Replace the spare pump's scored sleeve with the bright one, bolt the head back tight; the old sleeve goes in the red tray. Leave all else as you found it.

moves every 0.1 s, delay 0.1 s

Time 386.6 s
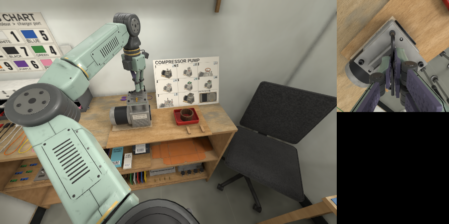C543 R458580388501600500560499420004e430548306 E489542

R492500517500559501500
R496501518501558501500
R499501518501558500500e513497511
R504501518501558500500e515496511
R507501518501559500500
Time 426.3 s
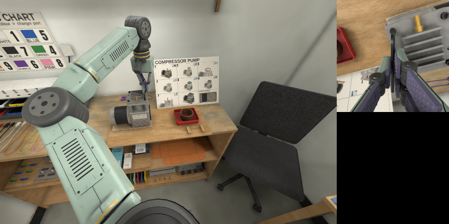C543 R469582385500600500401500513004e431552309 E489542

R500492500
R500493500
hold
hold
hold
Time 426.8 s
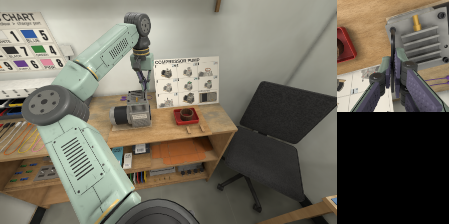C543 R470580385500600500401500513004e432550309 E489542

R501501499500504500500
R501501499500503500500
R493501500500481501500
R484501499500456500500
R480500496500444500500
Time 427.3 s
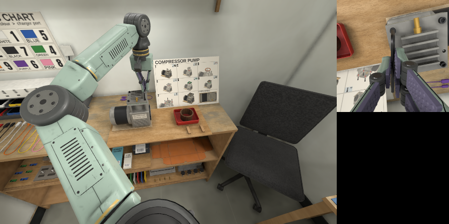C543 R467580385500600500401500485004e431549307 E489542

R481499492500442500500
R484500488500442500500
R486500485500442500500
R490499482500442500500
R494499480500442500500
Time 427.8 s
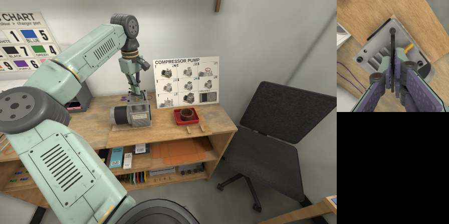C543 R459580378500600500466500406004e425545298 E489542

R498500480500442500500
R502500481500446499500
R502500488500465499500
R501500495499487500500
R500500500499498500500
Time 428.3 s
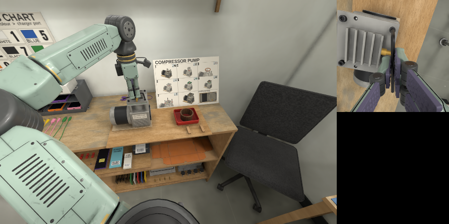C543 R458580370500600500539500408004e423540290 E489542

hold
hold
hold
R500502500
R500503500
R500505500
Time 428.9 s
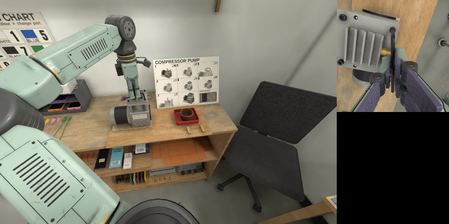C543 R459581370500600500539500408004e423540290 E489542

R500506500
hold
hold
hold
R499501501500505500500
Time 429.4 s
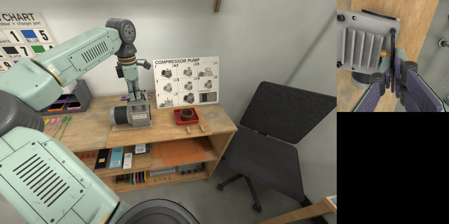C543 R459582371500600500538500407004e422541290 E489542

R498501503500511500500
R498501504500513501500
R498501505500513501500
R498501506500514500500
R498501506500514500500
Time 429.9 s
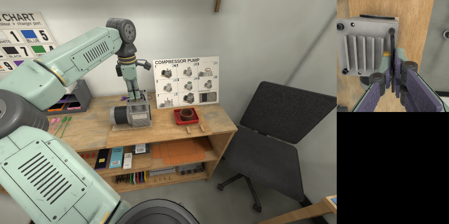C543 R458582373500600499517499401004e423542293 E489542

R499501504501511500500
R499501503501507500500
R499501503501506500500
R499501503500506500500
R499501503500506499500
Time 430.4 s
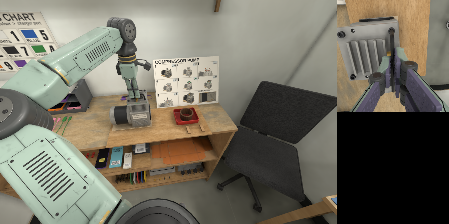C543 R458582374499600499505499400004e423543294 E489542

R499501503501506499500
R499501503501505500500
R499501503501505500500
R499502503501506500500
R499502503501506500500
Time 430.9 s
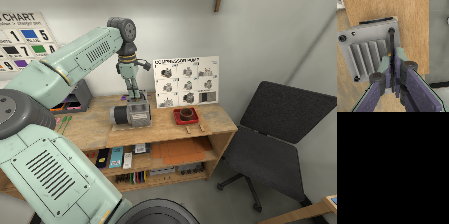C543 R458582374499600500499500400004e423544295 E489542

R499502503500506500500
R499502503500507500500
R500502504500509499500
R500502506501512499500
R500502506501514500500
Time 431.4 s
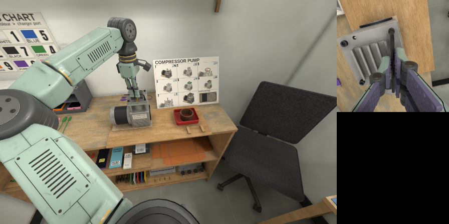C543 R458582376500600499484499401004e424545296 E489542

R500502506501515500500
R501502506500515500500
R501502506500515500500
R501502507501515499500
R502502506501515499500
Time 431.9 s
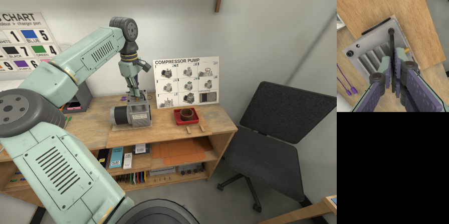C543 R458582378499600499463499407004e425546299 E489542

R502502506501515499500
R503502507500515499500
R503502508501516499500
R504503509502516499500
R500502501500498500500
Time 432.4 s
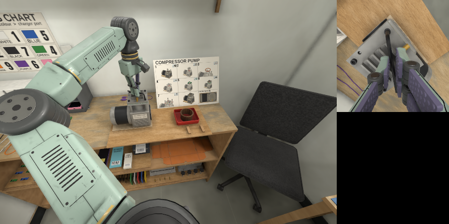C543 R459582379499600498444498417009e426548301 E489542

hold
hold
hold
hold
R500502500502490499500
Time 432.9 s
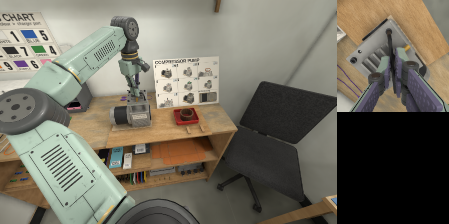C543 R459581379499600498453498412006e426547300 E489542

R499502498503479499500
R499502497502484499500
hold
R500501500500498500500
hold
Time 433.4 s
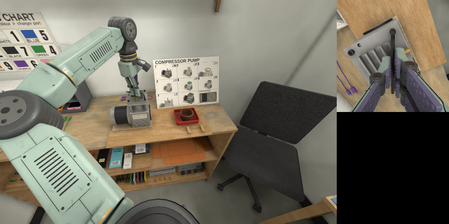C543 R458582378501600500470500405004e424546298 E489542

hold
R500497501
R500493501
R500493500
hold
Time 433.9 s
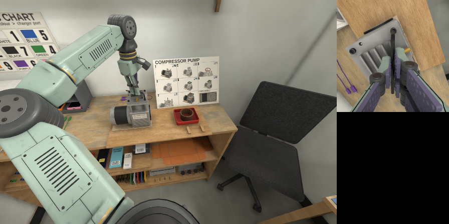C543 R458580378500600500470500404004e425545298 E489542

hold
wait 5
R497497493500477500500
R495494486500455500500
R497492483500445500500
R501493484499446500500
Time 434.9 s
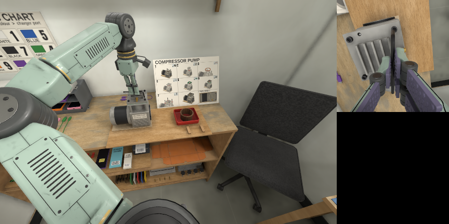C543 R457578374500600501512501401004e424541292 E489542

R502494487499445500500
R502495491500446500500e499493492
R501497496500445500500e499498496
R501500501500446499500e500502502
R502500506500444500500e503501505
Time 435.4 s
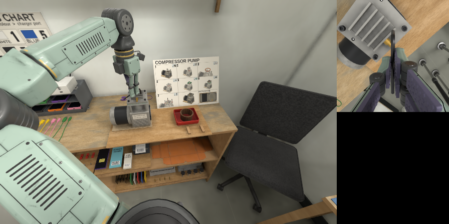C543 R458576369500600500595500468004e424537288 E489542

R502500509500444500500e504503509
R503500512500446500500e507498509
R503501515500445500500e507502513
R502500519500445500500e510500515
R500500521500446500500e513496514
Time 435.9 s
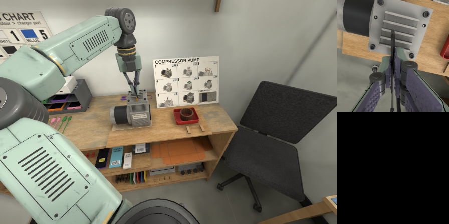C543 R459576376500600500577500564004e427537295 E489542

R499500522501445501500e512501517
R499501523501445501500e512504518
R497503523500446500500
R496503521500450500500
R495502513501468501500
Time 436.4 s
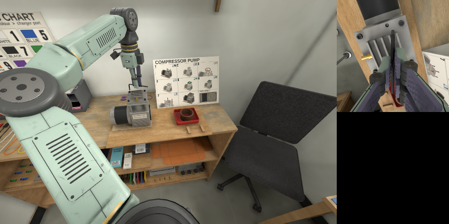C543 R458576387500600499496501600004e435537304 E489542

R496502506
hold
hold
R500500500500500500500
hold
R499501501
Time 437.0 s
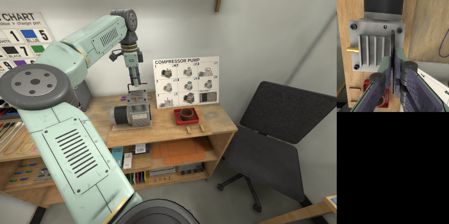C543 R457577390500600500477500597004e436537305 E489542

R499505505500501500500
R499509509500502499500
R499508507
R499505502
R500504500
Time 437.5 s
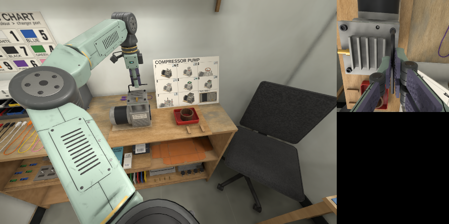C543 R456580393500600500478500598004e436539307 E489542

R500505500
R500504500
hold
R500502500500500500500
hold
R500501499500504500500
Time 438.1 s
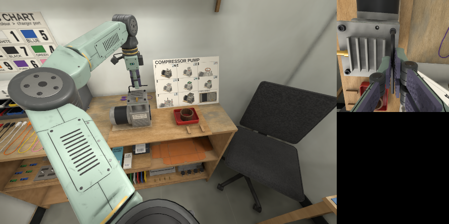C543 R457581393500600500478500598004e436539307 E489542

R500501492500522500500
R499501485500543500500
R496501482499554500500
R493500482499556500500
R489501484499555500500
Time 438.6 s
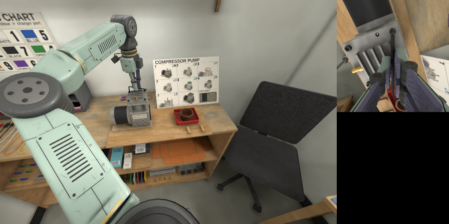C543 R455581386501600501548499588004e429541301 E489542

R486501486499555501500
R484501489500556501500
R482501492500555501500
R481501496500556501500
R481501500500555501500
